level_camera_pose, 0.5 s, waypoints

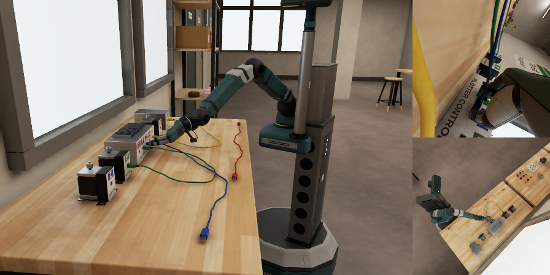R -210 389 1206, -94 34 0, -2 -4 -100, 3, tips 16 34 124, 16 61 125, 7 45 63. Base. Camera 439, 0 29 96, 100 -1 0
R448597551406534500498496400003t500500500i500500500m500500500 B500500500

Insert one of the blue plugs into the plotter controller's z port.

R444597552406534501497496400000t503528488i505472487
